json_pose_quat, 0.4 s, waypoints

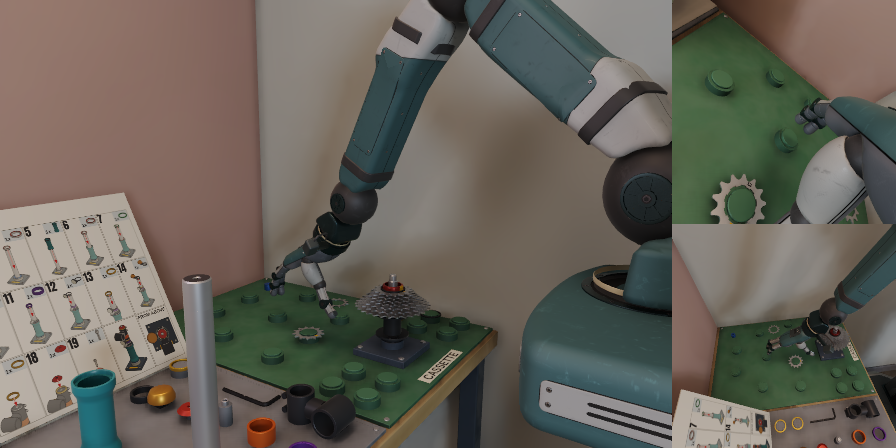R 612 -91 57, 2 0 -100, 98 -19 2, 96, tips 15 -33 110, 21 125 112, 4 124 114. Base. Camera 4 632 405, 58 -79 -20, -81 -59 -1
{"arm": {"position": [0.612, -0.091, 0.057], "rotation": [0.006, 0.771, 0.637, 0.005], "gripper": 0.096, "thumb": [0.015, -0.033, 0.110], "index": [0.021, 0.125, 0.112], "middle": [0.004, 0.124, 0.114]}, "base": [0.000, 0.000, 0.000]}

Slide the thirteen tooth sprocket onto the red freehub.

{"arm": {"position": [0.598, -0.077, 0.058], "rotation": [0.057, 0.762, 0.644, 0.047], "thumb": [0.015, -0.021, 0.118], "index": [0.021, 0.105, 0.125], "middle": [0.004, 0.104, 0.125]}}
